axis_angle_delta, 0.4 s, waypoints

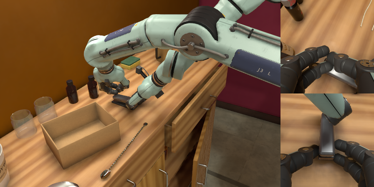R 760 131 32, 67 -3 -74, -3 -100 1, 25, tips 0 -25 176, 15 22 178, -15 23 178. L 857 122 58, 27 -49 -83, -88 -47 0, 0, tips 0 11 176, 15 -5 177, -15 0 171. Camera 219 816 604, 51 -68 -52, -82 -57 -5

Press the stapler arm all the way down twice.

right position: 0.1 0.0 0.0; rotation: 0.64 0.02 -0.77 0.2; gripper: 1.0; thumb: 0.0 1.1 -0.4; index: 0.0 -0.8 -0.2; middle: 0.0 -0.8 -0.2
left position: -0.9 -0.1 2.6; rotation: -0.08 0.90 -0.43 0.3; thumb: 0.0 -0.2 0.0; index: 0.0 0.0 0.0; middle: 0.0 -0.9 0.6
